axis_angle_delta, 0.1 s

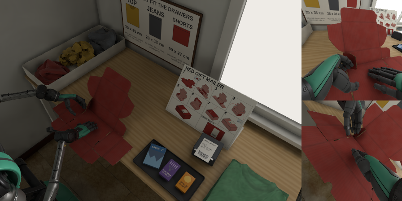R 425 -20 770, 0 1 -100, 94 35 1, 30, tips 55 104 74, 27 144 96, 5 154 102, -17 145 97, -40 123 85. L 516 105 834, -1 -64 -77, -100 2 0, 52, tips 15 -14 124, 21 -81 125, 4 -81 125, -13 -81 122, -28 -83 110. Base. Camera 172 -729 1854, 50 43 -76, 66 -75 1

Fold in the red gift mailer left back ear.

right position: -0.4 -0.1 -0.7; rotation: -0.32 0.95 0.02 2.6; gripper: 1.5; thumb: 0.0 0.0 0.0; index: 0.0 0.1 -0.1; middle: -0.1 -1.4 1.3; ring: 0.0 0.0 0.0; little: 0.0 0.0 0.0
left position: -2.4 3.1 -0.3; rotation: 0.55 -0.45 -0.70 4.3; gripper: 4.3; thumb: 0.0 -0.9 0.0; index: 0.0 0.4 0.0; middle: 0.0 0.2 0.0; ring: 0.0 0.5 0.0; little: 0.0 0.5 0.0
base: 0.0 0.0 0.0
